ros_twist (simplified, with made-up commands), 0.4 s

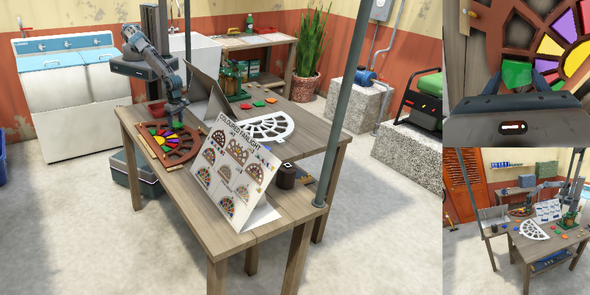R 427 596 53, 1 -1 -100, 100 -9 1, 66. Base. Camera 1654 1553 870, -74 -41 -53, -50 87 3

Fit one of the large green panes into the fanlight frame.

twist: {linear: {x: -0.005, y: 0.012, z: -0.015}, angular: {x: 0.00, y: 0.00, z: 0.00}}
gripper: {position: 0.055}
cmd_vel: {linear: {x: 0.000, y: 0.000}, angular: {z: 0.000}}
